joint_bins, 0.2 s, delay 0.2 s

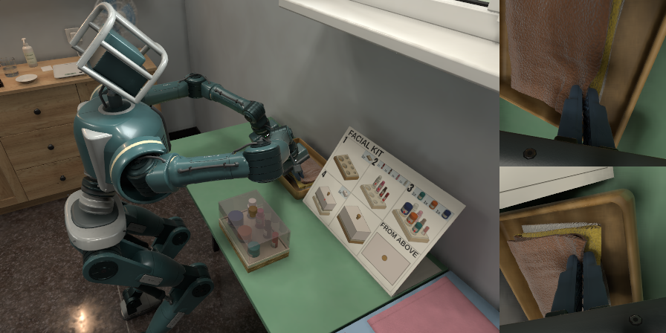R joints 111 39 -121 99 -100 57 -26, 563 -190 57, 42 1 -91, -91 0 -42, 4. L joints 89 11 -93 82 66 -80 -17, 563 -4 55, 42 0 -91, -91 0 -42, 4. Torso joints 247. Base. Camera -47 -1001 823, 37 72 -59, 89 -45 1

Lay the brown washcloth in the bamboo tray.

128 128 128 128 128 128 128 3 128 128 128 128 128 128 128 3 128 128 128 128
